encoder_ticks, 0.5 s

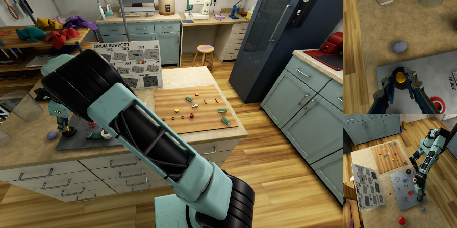R joints -55 48 -17 71 43 49 112, 460 565 93, 0 46 -89, 100 -2 0, 23. Torso joints 336. Base. Camera -2 123 611, 66 -10 -74, -15 -99 0
1422,2592,1858,2855,2535,2608,3319,23,336,0,0,2048

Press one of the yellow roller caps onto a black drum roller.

1426,2602,1864,2858,2540,2596,3311,13,336,0,0,2048
